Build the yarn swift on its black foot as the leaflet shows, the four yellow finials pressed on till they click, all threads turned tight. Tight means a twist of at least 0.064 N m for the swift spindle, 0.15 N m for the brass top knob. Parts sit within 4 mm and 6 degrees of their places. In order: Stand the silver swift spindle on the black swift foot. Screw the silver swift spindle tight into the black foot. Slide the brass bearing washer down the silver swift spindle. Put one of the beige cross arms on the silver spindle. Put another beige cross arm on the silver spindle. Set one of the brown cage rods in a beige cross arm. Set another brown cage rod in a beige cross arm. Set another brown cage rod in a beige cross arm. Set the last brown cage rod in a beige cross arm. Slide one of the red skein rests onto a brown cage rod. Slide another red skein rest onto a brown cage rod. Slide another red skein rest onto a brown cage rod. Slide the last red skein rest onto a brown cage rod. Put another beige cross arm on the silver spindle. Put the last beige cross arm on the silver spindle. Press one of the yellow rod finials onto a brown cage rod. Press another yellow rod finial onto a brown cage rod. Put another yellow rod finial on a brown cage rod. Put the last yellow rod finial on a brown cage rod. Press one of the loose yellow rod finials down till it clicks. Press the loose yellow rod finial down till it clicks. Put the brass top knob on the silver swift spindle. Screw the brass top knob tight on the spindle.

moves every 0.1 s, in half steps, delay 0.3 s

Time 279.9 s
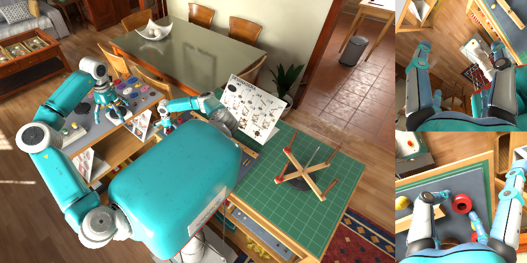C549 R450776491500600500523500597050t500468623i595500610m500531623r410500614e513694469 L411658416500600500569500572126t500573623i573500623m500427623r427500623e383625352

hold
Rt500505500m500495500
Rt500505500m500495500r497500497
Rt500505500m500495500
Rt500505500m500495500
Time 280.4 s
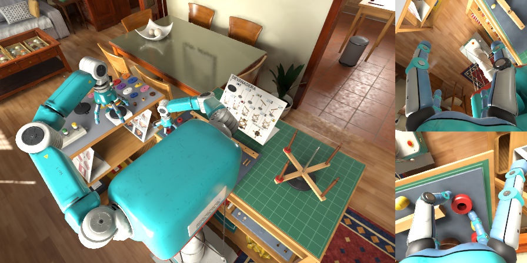C549 R449776491500600500523500597043t500472623i595500610m500528623r407500611e513694469 L411658416500600500569500572126t500573623i573500623m500427623r427500623e383625352

Rt500501500m500499500
Rt500504498i501500499m500494497r498500498
Rt500508496i498500502m500488495r501500500
Ri495500504m500488495r503500503
R501482497t500508497i494500505r504500503
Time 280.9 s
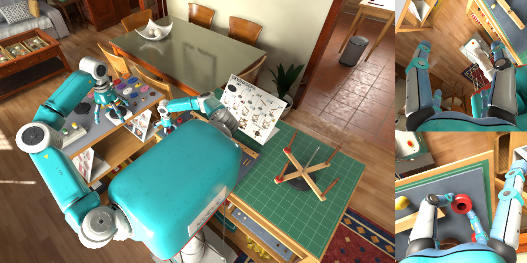C549 R449776491500600500523500597035t500476624i595500610m500524624r407500611e513694469 L411658416500600500569500572126t500573623i573500623m500427623r427500623e383625352

R501458497i494500505r504500503
R508442494500506500500i495500504
R523438484500518500500m500488496r504500503
R542438472500536500500
R559438458500552500500
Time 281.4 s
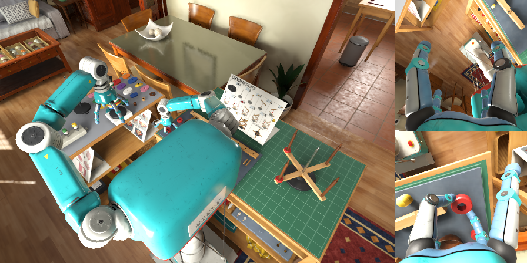C549 R449772491499600500523500597032t500478623i589500615m500523623r412500615e514692470 L411658416500600500569500572126t500573623i573500623m500427623r427500623e383625352

R569438451498562501500
R571438450498566501500
R572440447498566501500
R572440447497566499500
R569440451497564499500
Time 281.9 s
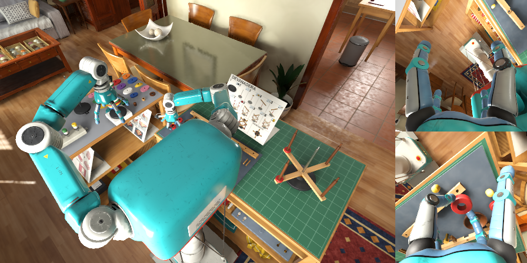C549 R464754482499600501562500579032t500477623i585500617m500523623r416500618e536682474 L411658416500600500569500572126t500573623i573500623m500427623r427500623e383625352

R567442452498562501500
R559450456500554500500
R543464466499542498500
R527478482497526499500
R512488492
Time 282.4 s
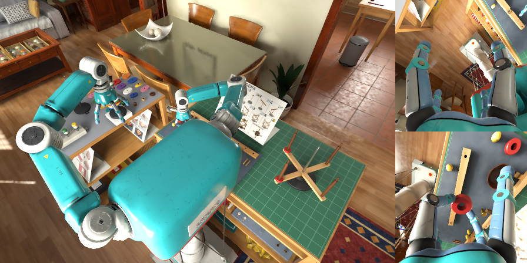C549 R482739468499600501595501530032t500477623i585500617m500523623r416500618e555670472 L411658416500600500569500572126t500573623i573500623m500427623r427500623e383625352

R504496498500502500500
hold
hold
hold
hold
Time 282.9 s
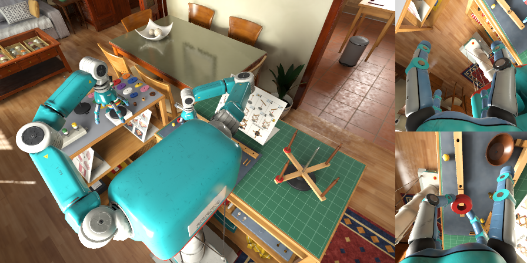C549 R487735465500600500599500514032t500477623i585500617m500523623r416500618e558667470 L411658416500600500569500572126t500573623i573500623m500427623r427500623e383625352

R499498498
hold
R500498500
hold
hold
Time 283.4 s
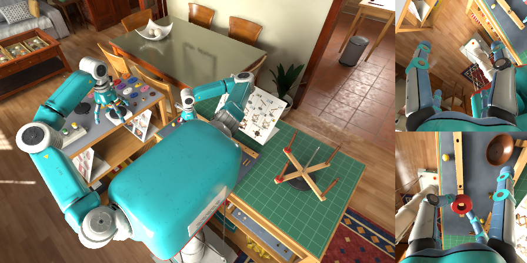C549 R487735465500600500599500515032t500477623i585500617m500523623r416500618e558667471 L411658416500600500569500572126t500573623i573500623m500427623r427500623e383625352

hold
B497500500
B491500500
R503496496 B484500500
B477500501
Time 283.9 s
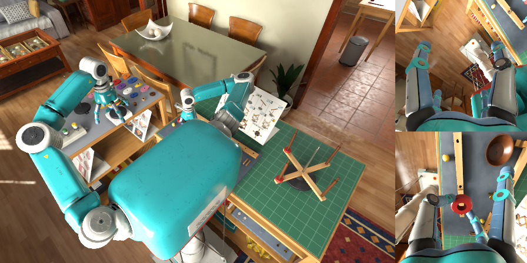C549 R487735465500600500599500515032t500477623i585500617m500523623r416500618e558667471 L411658416500600500569500572126t500573623i573500623m500427623r427500623e383625352

B471500502
B465500502
B459500502
B453500503
B448499503
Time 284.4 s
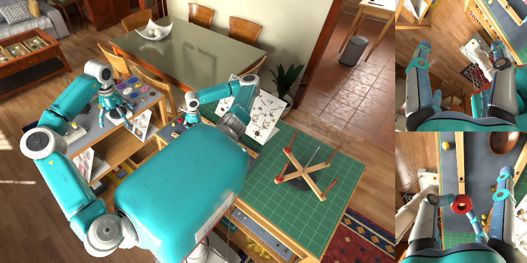C549 R494735459500600500599500514032t500477623i585500617m500523623r416500618e566667463 L418658409500600500569500572126t500573623i573500623m500427623r427500623e390625345

B444499504
B440499503
B436500502
B432499500
B430499501
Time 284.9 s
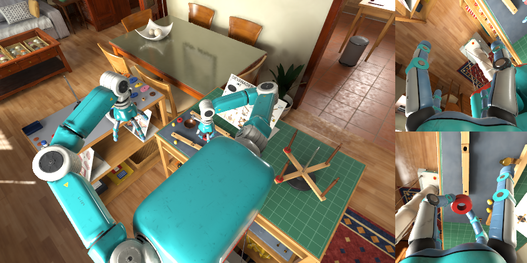C549 R513735440500600500599500515032t500477623i585500617m500523623r416500618e585666446 L437658391500600500569500573126t500573623i573500623m500427623r427500623e409625326

B429499501
B428499501
B426500498
B428500498
B429500498
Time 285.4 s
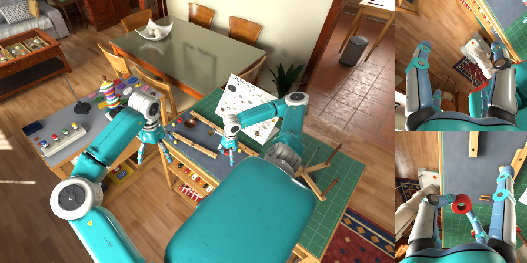C549 R540733414499600501599501516032t500477623i585500617m500523623r416500618e614663420 L466656363499600501568500573126t500573623i573500623m500427623r427500623e435623298

B430500499
B433500500
B436500501
B439500501
B443500501
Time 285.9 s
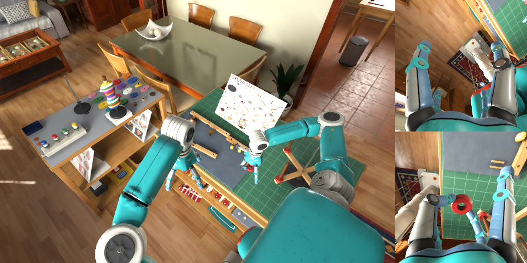C549 R567735390500600500599500516032t500477623i585500617m500523623r416500618e639667395 L492659339501600500568500574126t500573623i573500623m500427623r427500623e465626274

B448500502
B452500502
B457500502
B463500502
B469500502
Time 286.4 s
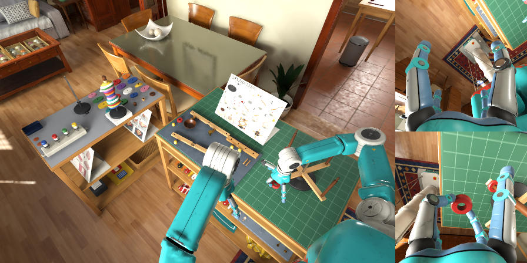C549 R592734367500600500599500516032t500477623i585500617m500523623r416500618e663667374 L517658316500600500568500573126t500573623i573500623m500427623r427500623e489626252

B475500502
B482500502
B489500502
hold
hold
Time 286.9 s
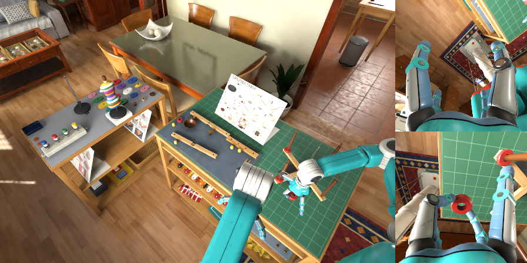C549 R607734353500600500599500516032t500477623i585500617m500523623r416500618e678667360 L532658302500600501568500574126t500573623i573500623m500427623r427500623e505626238

hold
hold
hold
hold
hold
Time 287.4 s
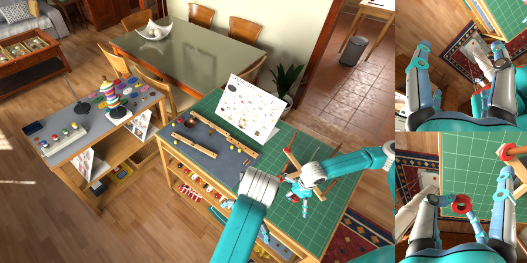C549 R607735352500600500599500517032t500477623i585500617m500523623r416500618e678667359 L533658301500600500567500574126t500573623i573500623m500427623r427500623e506626237

R522488504500516500500
R547474508500534500500
R566462511500548500500
R578456512500558500500
R582454514500562500500
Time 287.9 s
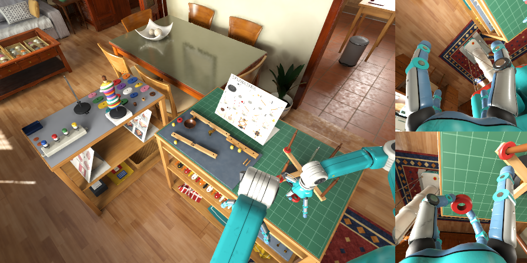C549 R611732353500600500600500508032t500477623i585500617m500523623r416500618e683662358 L533658301500600500567500574126t500573623i573500623m500427623r427500623e506626237

R582452514498562501500
R582452514498562501500
R582452514500562500500
R582454514500560500500
R577460514500556500500e509426426
